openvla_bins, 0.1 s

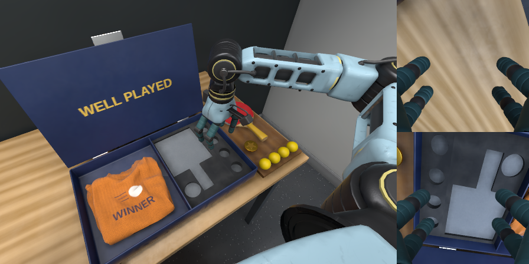R 52 4 553, 0 66 75, -72 52 -46, 67, tips 19 -42 131, 19 42 131, -19 42 131, -19 -42 131. L -424 223 353, 0 66 75, 3 75 -66, 69, tips 19 43 131, 19 -42 131, -19 -43 131, -19 43 131. Base. Head -32 49. Camera 1404, 0 -66 -75

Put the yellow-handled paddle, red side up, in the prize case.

135 125 132 128 130 130 132 128 129 128 128 127 128 128 127 128 128 128 128 128 128 128 128 128 128 158 128 128 128 128 128 128 128 128 128 128 128 128 128 128 128 128 128
